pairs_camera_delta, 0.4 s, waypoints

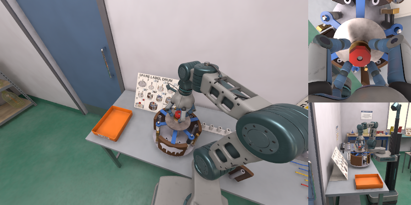R 137 65 613, 0 71 71, 100 2 -2, 58, tips 0 -39 157, 38 0 157, 0 39 157, -38 0 157. Base. Camera 741, 0 -70 -71

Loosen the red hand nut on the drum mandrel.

position x=+0 y=-1 z=+0 rotation rx=+0.1 ry=+24.0 rz=+24.2 grip=-21 thumb thumb_x=+0 thumb_y=+11 thumb_z=+0 index index_x=-11 index_y=+0 index_z=+0 middle middle_x=+0 middle_y=-11 middle_z=+0 ring ring_x=+11 ring_y=+0 ring_z=+0 | base forward=+0 left=+0 turn_left=+0.0
